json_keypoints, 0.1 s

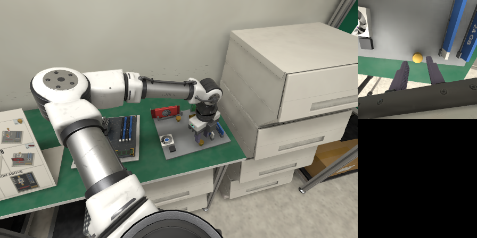R 646 -142 64, 0 -1 -100, 53 -85 1, 36. Base. Camera 250 -8 597, 69 -7 -72, -10 -99 0
{"arm": {"points": [645.6, -141.2, 184.4, 631.2, -118.3, 64.2, 660.7, -165.8, 64.6]}, "base": [0.0, 0.0, 0.000]}

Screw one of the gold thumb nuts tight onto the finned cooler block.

{"arm": {"points": [645.6, -141.2, 174.4, 631.2, -118.3, 54.2, 660.7, -165.8, 54.6]}}
